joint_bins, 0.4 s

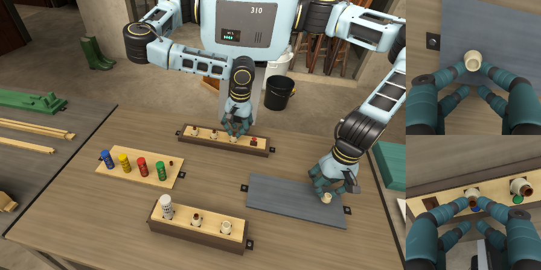R joints 85 13 -99 106 -98 81 17, 350 33 58, 0 0 -100, -22 -98 0, 9, tips 19 -13 131, 19 12 132, -19 11 130, -19 -11 130. L joints 92 55 -111 90 -89 71 -46, 507 310 37, 0 0 -100, 18 -98 0, 13, tips 19 14 131, 19 -15 131, -19 -13 130, -19 13 130. Torso joints 669. Base. Camera 946 75 598, -70 -19 -69, -25 97 -1

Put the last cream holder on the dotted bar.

128 128 128 128 128 128 128 0 128 128 128 128 128 128 128 128 128 128 128 128 128 128 128 128 128 129 128 0 128 128 128 128 128 128 128 128 128 128 128 128 128 128 128 128
